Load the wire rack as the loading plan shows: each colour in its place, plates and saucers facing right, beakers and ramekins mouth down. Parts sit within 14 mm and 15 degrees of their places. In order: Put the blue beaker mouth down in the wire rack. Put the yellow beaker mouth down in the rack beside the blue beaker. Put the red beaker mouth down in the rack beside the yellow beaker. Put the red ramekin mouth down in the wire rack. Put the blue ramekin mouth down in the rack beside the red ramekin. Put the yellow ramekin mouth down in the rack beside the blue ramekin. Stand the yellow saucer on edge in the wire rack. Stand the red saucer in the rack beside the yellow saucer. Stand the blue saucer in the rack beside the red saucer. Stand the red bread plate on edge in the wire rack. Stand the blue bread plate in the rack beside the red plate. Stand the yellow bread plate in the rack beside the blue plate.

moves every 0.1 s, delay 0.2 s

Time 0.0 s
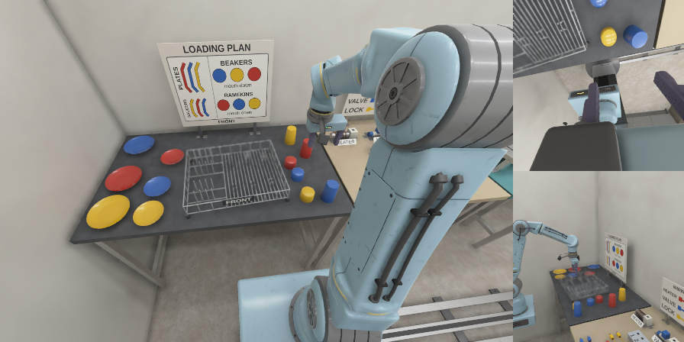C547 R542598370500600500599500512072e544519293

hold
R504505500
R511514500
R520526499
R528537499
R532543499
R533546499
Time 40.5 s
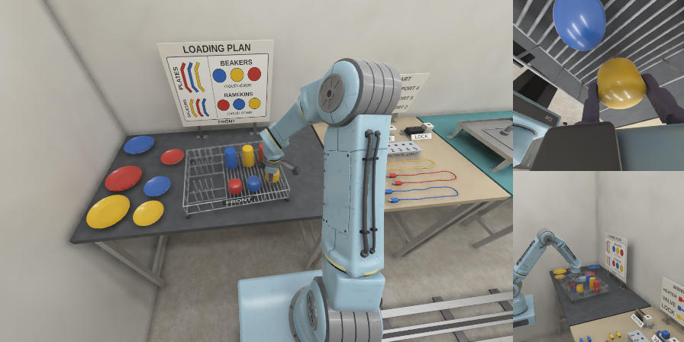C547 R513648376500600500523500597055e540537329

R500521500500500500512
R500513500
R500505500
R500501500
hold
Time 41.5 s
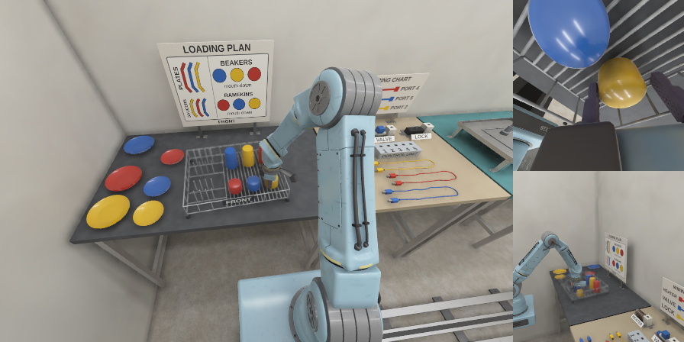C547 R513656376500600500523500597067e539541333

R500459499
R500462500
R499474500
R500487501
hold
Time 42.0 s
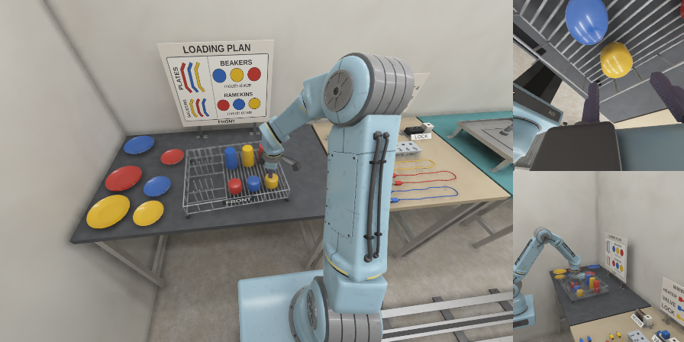C547 R512638375500600500523500597067e541532323

R500500500
hold
B500500501
B500502508
B500504521
B500507535
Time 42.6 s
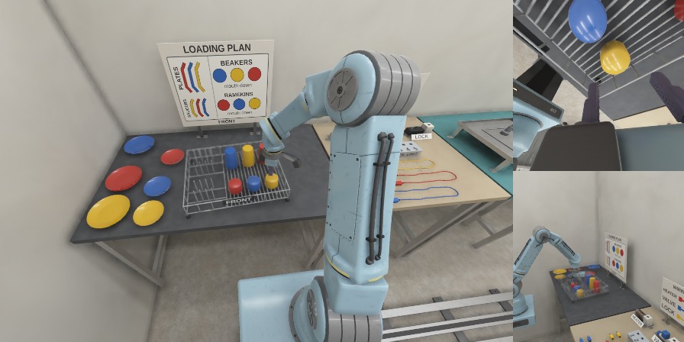C547 R513637375500600500523500597067e541532322

B500510549
B501512559
B502514568
B502515573
B503515574
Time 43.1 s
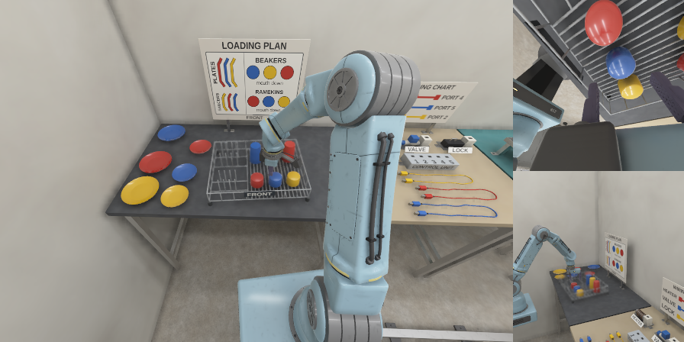C547 R513637375500600500523500597067e541532322

B504514571
B504513564
B504511556
B502505546
B500501533
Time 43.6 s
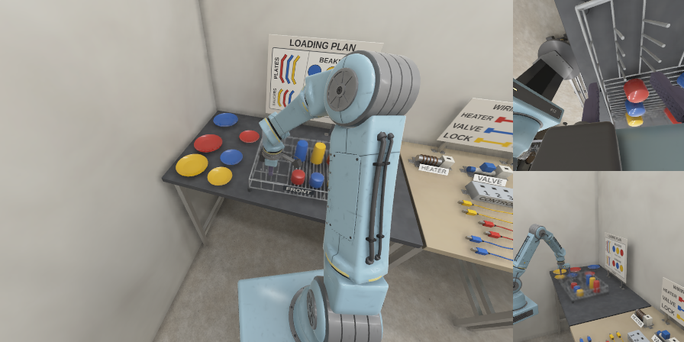C547 R513637376500600500523500597067e541532322

B500499517
hold
hold
hold
hold
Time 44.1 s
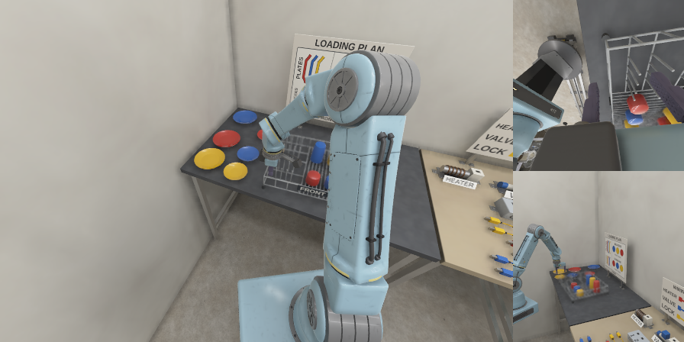C547 R513637376500600500523500597067e541532322

hold
hold
R491502502503502499500
R481505505506504497500
R468508508509506495500
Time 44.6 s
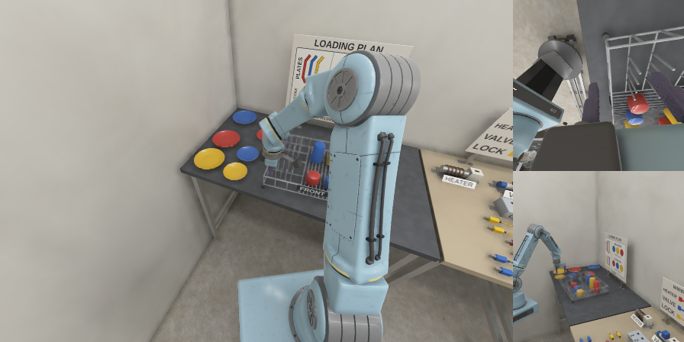C547 R511638376500600502525498597067e540532322

R460510510511508494460
R456511511513508493460
R455511511514509493460
R454511511514509493466
R454511511514509493500
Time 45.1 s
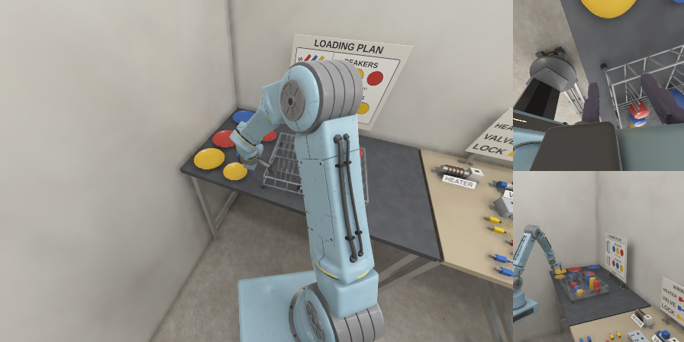C547 R491643381512597521536476590041e518536323

R455511512514509493500
R457512511514509493500
R460515510515509493500
R465519508514509494500
R480523507511507495500
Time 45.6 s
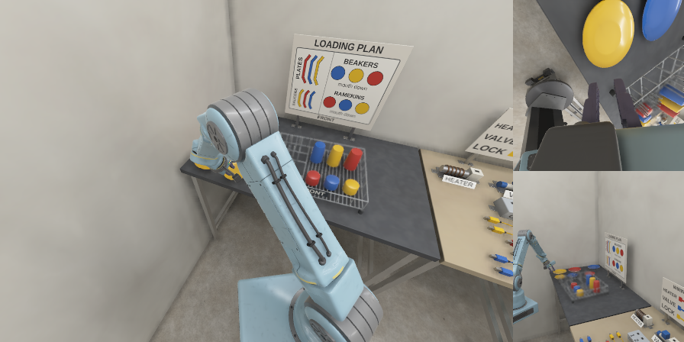C547 R467649386529586541546449573021e488549319

R496524506508505496500
R503516504
R502507502
hold
hold
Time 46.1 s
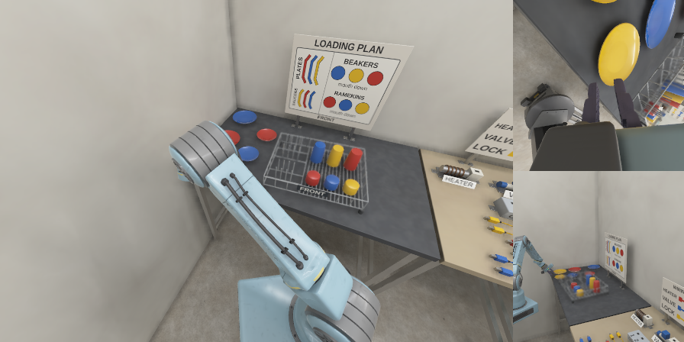C547 R463659389537579549548439563021e476560318

hold
R502505502
R504510505500501500500
R506513508
R507513508
R506510507
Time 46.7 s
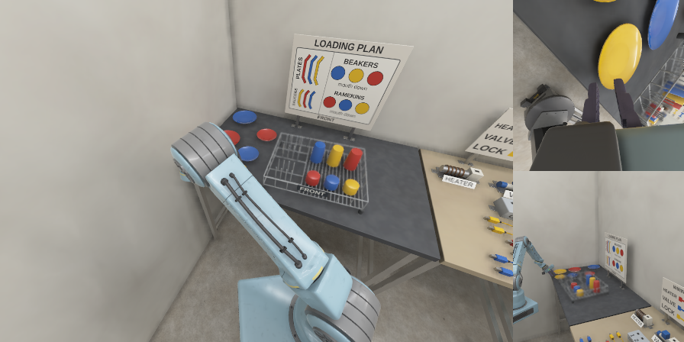C547 R464662391538579548548439562021e476563320

R505508506500500500479
R503504504
R501502502
hold
hold
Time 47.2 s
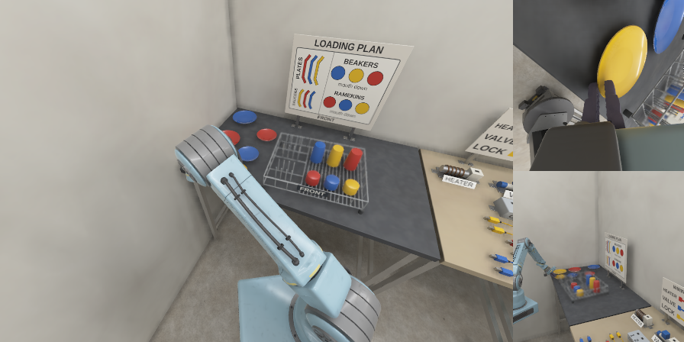C547 R466666394538579548548439562006e475565323

R501490502
R503478503500501501500
R503467503499503505500
R502462502498506509500
R503459502498508513500
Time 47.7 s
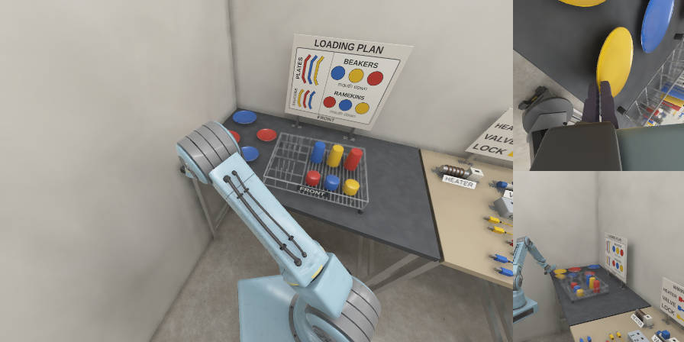C547 R467658395537580548551440561002e479560322

R504462500499510515500
R509467499499511516500
R515472498498511516500
R522477498498510516500
R527479498498510516500
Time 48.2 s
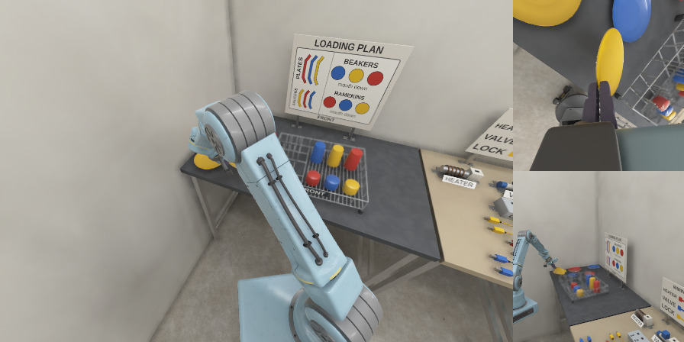C547 R471639395522589540575459551002e496544320

R530481497498510516500
R533481498499511517500
R533482498499511516500
R533482498498510516500
R533482497498510516500
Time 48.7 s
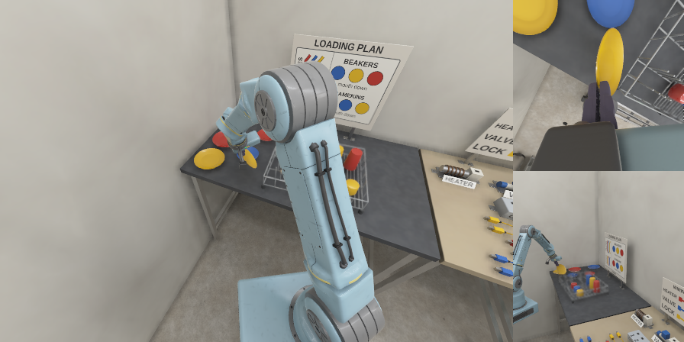C547 R487628394500594535593487535002e518533318

R533481498498511517500
R532481498498510517500
R533481498498510516500
R533481498499511516500
R532481498499511516500
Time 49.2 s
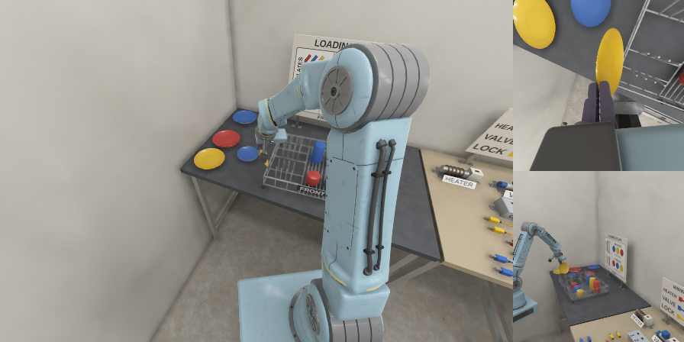C547 R503619392480592533597514519002e536527313

R533482499498510516500
R531484499498510517500
R527490499499510517500
R523497499499510516500
R514510500498509513500
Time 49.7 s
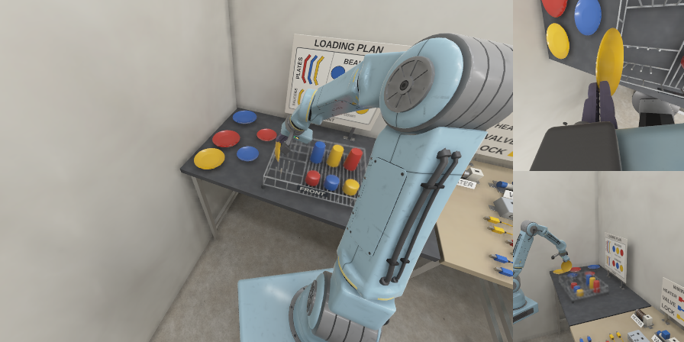C547 R522610392458583537589546497002e556524305

R504519500498506509500
R500515500500503505500
R500506500
hold
hold
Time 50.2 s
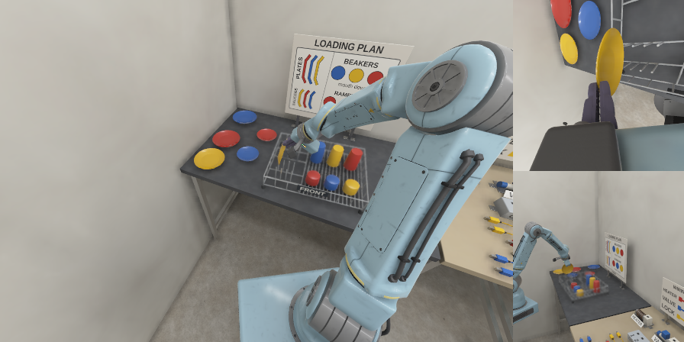C547 R525615392450576540580559488002e565527308

hold
hold
R501507500499500501500
R502515500498500501500
R502521500498499500500
R501523500
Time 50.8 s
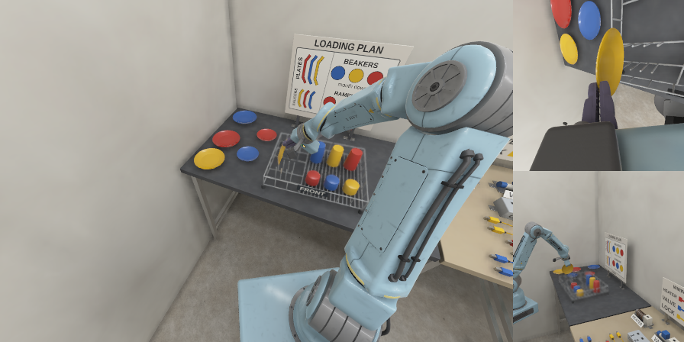C547 R525617392449577539580559488002e566528310

R501523500499500499500
R501522500499500498500
R498521500498500496500
R497519501498500495500
R496518501499500495500
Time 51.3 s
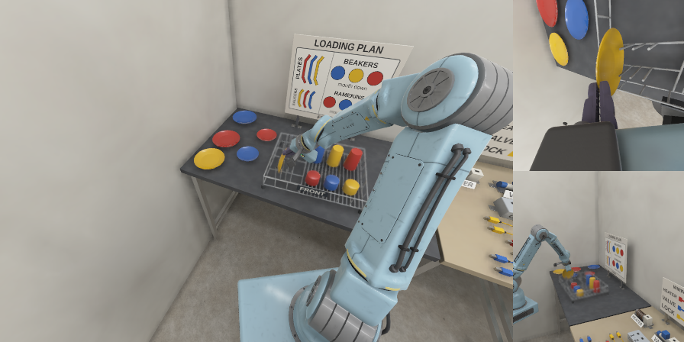C547 R526629392451579537581557487002e569533318

R497516500499500495510
R498510500499500496508
R499504500
hold
hold
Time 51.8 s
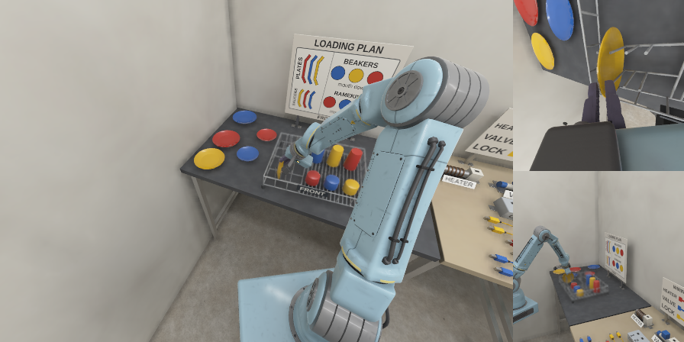C547 R524637392457583535586550486014e565535322

hold
hold
hold
R503491497
R505482495500499499507
R504476497500496494500
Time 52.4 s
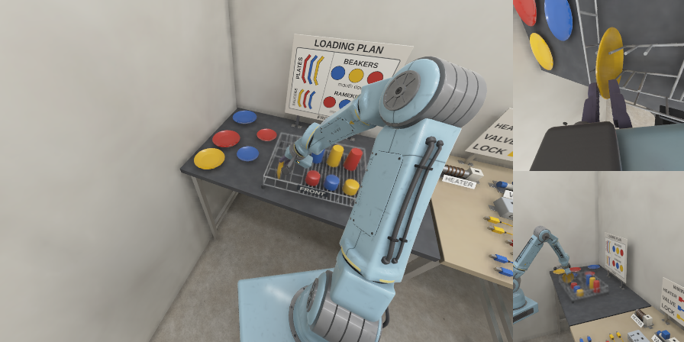C547 R525636392457583535585550486014e565534321

R501475504501492489500
R495484514502490487500
R491497524502490486500
R488507531501489485500
R486510532501489485500
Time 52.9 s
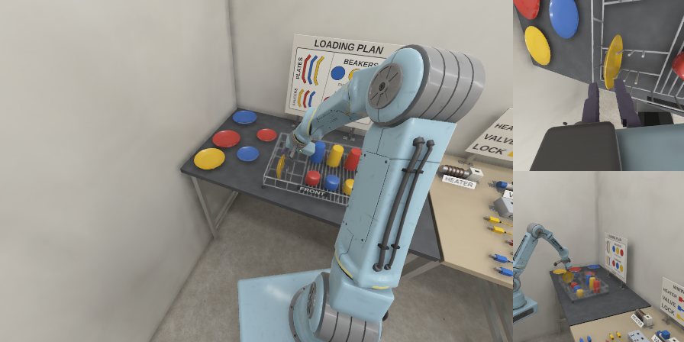C547 R524627397469589532594533499021e551530318

R487510534502489485500
R487511535502490485500
R487511534502490485500
R486511534502489485500
R486511534502489485500
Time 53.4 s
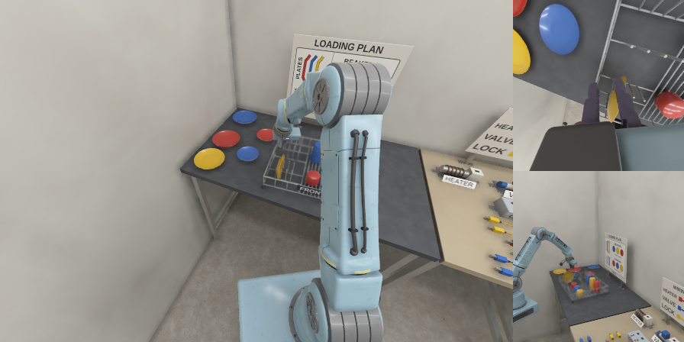C547 R517632415488595530598506519021e535540332

R486511535502489485500
R486511534503489486500
R487511534503489486500
R487510535502490485500
R486510535502490485500
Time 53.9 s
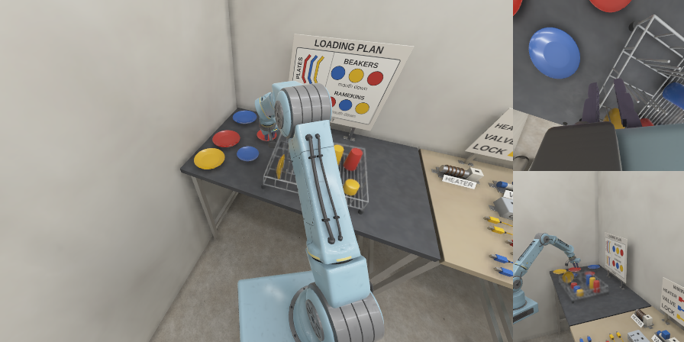C547 R509638433508594534590479539021e521556344

R486511534502489485500
R487511533502489486500
R488514531502489486500
R490517527502489486500
R493523520502489485500
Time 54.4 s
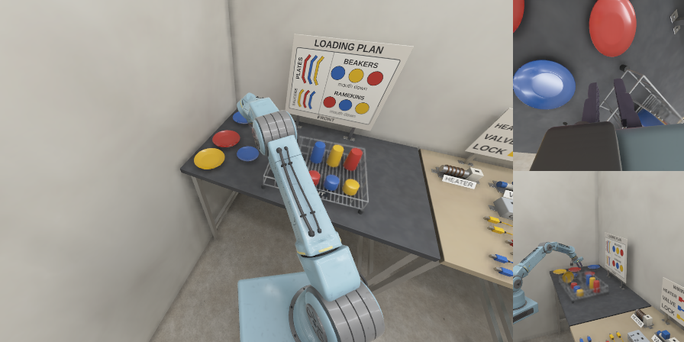C547 R502644451525588540571455554021e510579355

R497527513503490486500
R500528508502492489500
R502523506501494492500
R503515504501497496500
R502506501
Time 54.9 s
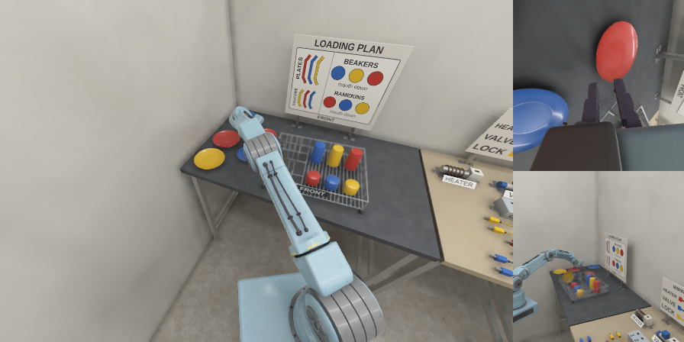C547 R501658458537580548549440563021e504597358

hold
hold
hold
R503507505
R507515510
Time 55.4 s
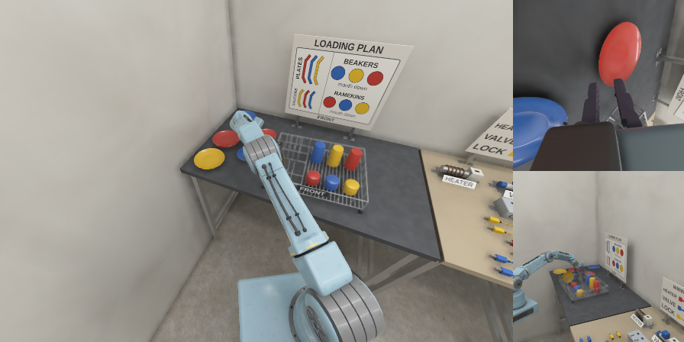C547 R501659459537579549548439562021e504597358

R509517511
R507512509500500500479
R504507506
hold
hold
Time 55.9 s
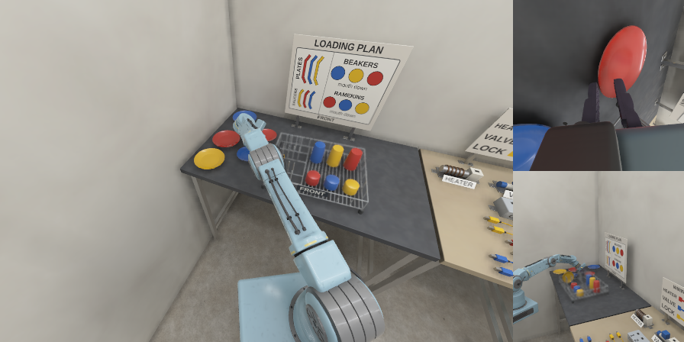C547 R505666463538579548549439563014e508610362

R500500500
hold
hold
hold
hold
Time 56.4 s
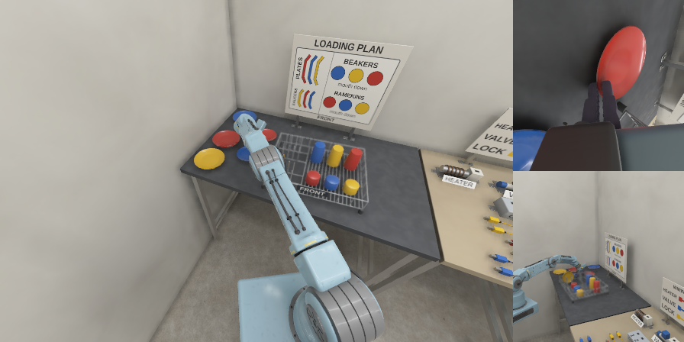C547 R505665464538578549548438562005e508610362

R501492500
R503481500
R505469498499502503500
R505462495499504506500
R504456492499506510500
R502451490499509513500
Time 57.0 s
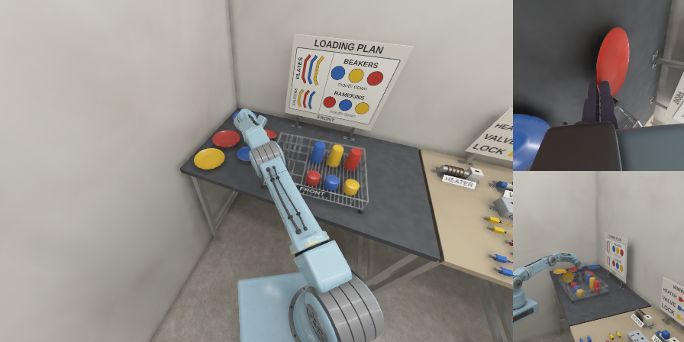C547 R506656463537580548551440561002e509600361

R502453487498510515500
R503457485498510516500
R505461480499510515500
R507467476498510515500
R509473471498510515500
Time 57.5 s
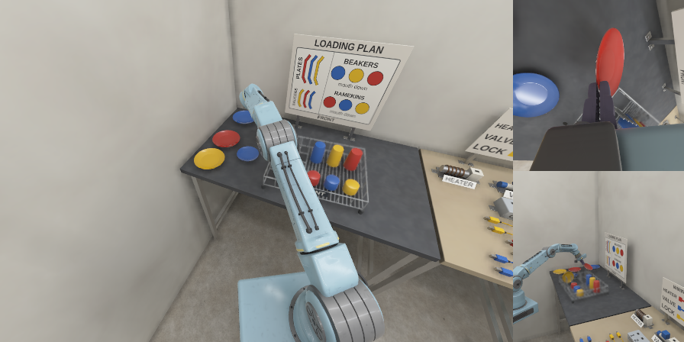C547 R508632456522589541574458552002e516576356

R511478468498510515500
R512482464498510515500
R513484461498510515500
R514485460498510516500
R514486460499510516500
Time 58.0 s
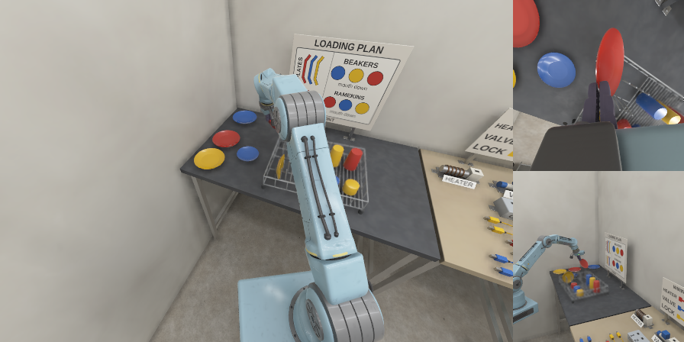C547 R513620441505593535590480539002e525555345

R514486462498509515500
R513486462498509515500
R514485461498510515500
R514485460498510515500
R514485461498510516500
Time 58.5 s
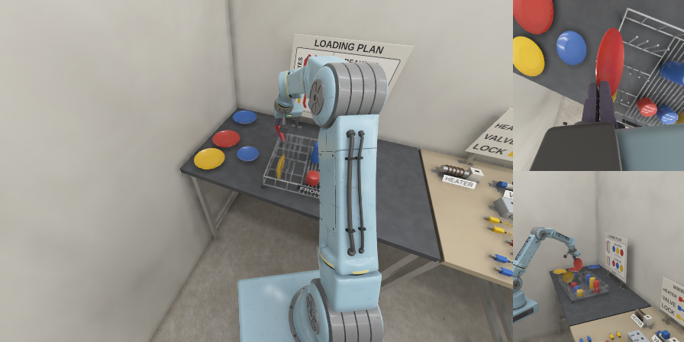C547 R521612418482592533597512520002e541533324

R514486462498509516500
R513489465498509515500
R512493467498510515500
R510504473498510515500
R507515481498509515500
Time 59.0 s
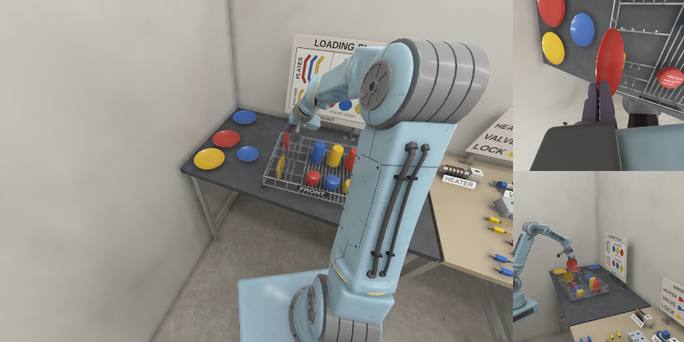C547 R528605397463586535592540501002e550524306

R503523492499507512500
R501525497499505509500
R500517500500503505500
R500507500
R500501500500500500500
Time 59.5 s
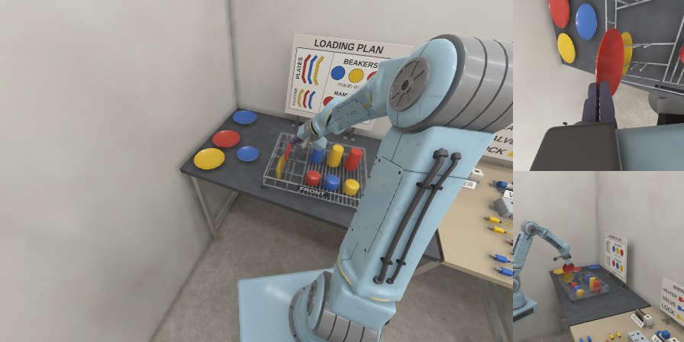C547 R530614390450577539580558488002e556525307

hold
hold
hold
R501506499499500500500
R502514499498500501500
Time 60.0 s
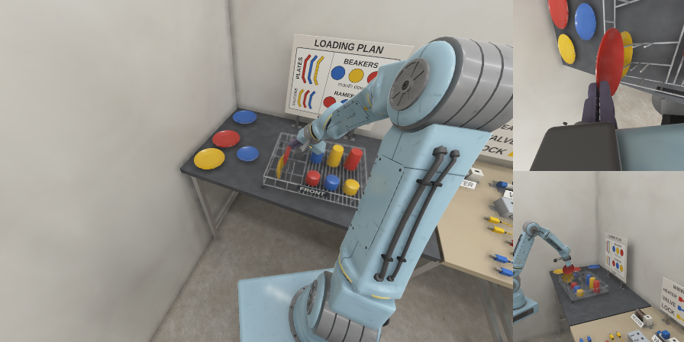C547 R530615391449577539580559488002e556525307

R503521499497500501500
R502524499
R501523499499500499500
R500522500499500498500
R499522500498500496500
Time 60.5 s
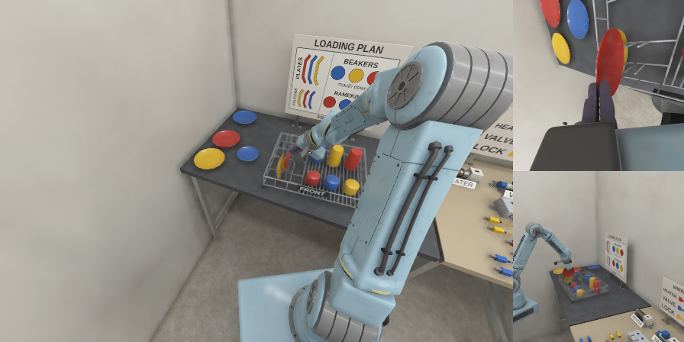C547 R531624390449578537580559486002e560529313

R497520501498500495500
R496518501499500495500
R497515501499500495510
R498510500499500496508
R499504500
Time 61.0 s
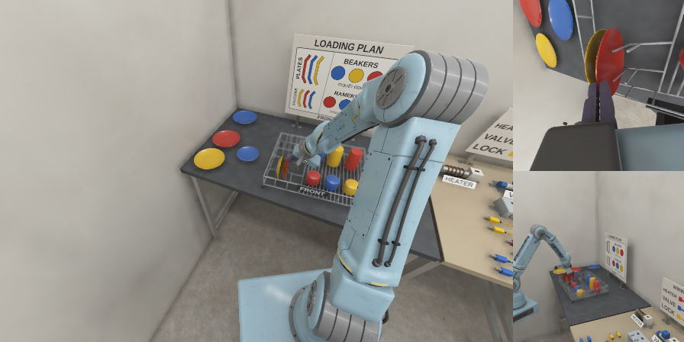C547 R530635391455582535584552485002e559532320

hold
hold
hold
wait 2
R503492497
R506481494500500499507
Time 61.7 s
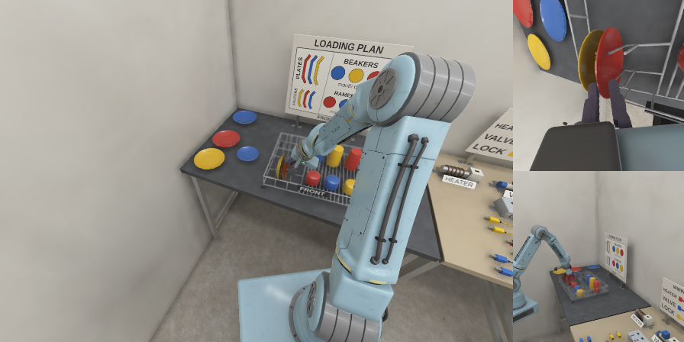C547 R530637391457584534585550484014e558533321

R505470495499497494500
R500464499499494489500
R488474507498493486500
R477490514498492484500
R468505520498491484500
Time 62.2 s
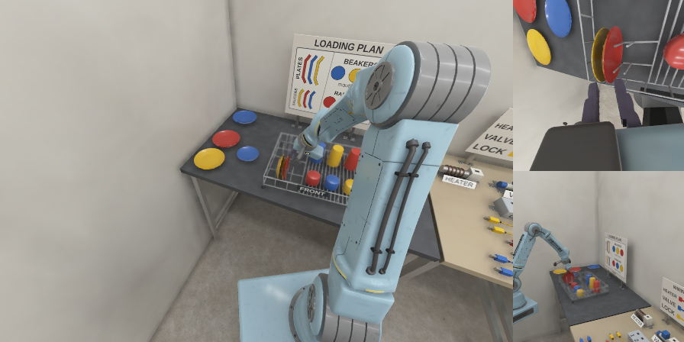C547 R529623390467589530592538490021e548526312

R463511522498491484500
R460515524498492483500
R458517525499492483500
R459517524499491484500
R460517524498491484500
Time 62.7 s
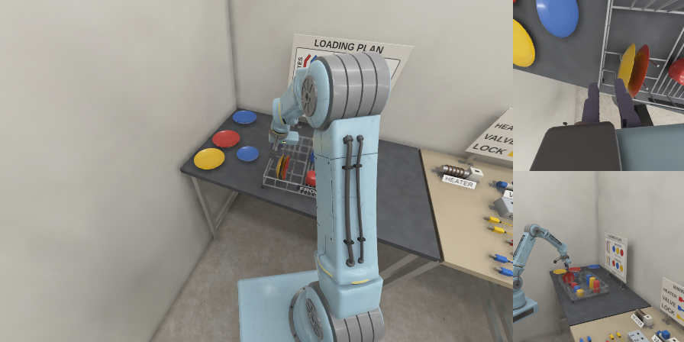C547 R510629402491597524600508504021e526534323

R460517524498492484500
R460517524499492484500
R459517524499492484500
R460517524498491484500
R463518523498491484500
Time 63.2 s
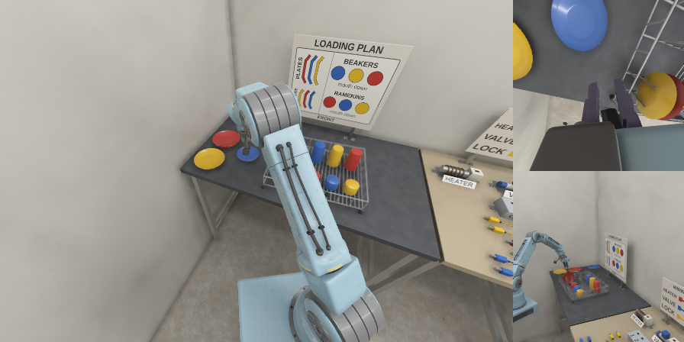C547 R488638415517596521596479520021e501554334

R467520522499492484500
R473526517499492485500
R480532513499492485500
R492532508499494488500
R501530504499495491500
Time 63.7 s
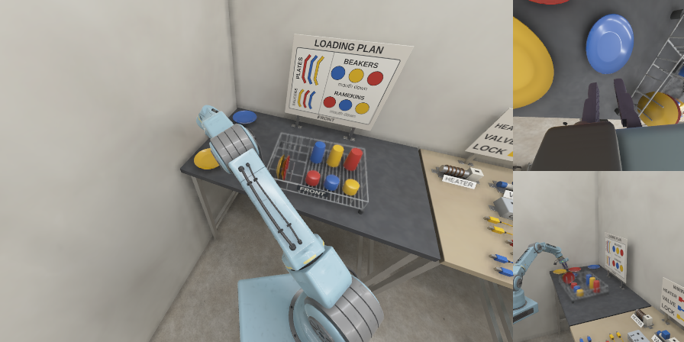C547 R472650425541588523581453535021e484583342

R505518502
R503507501
hold
hold
hold
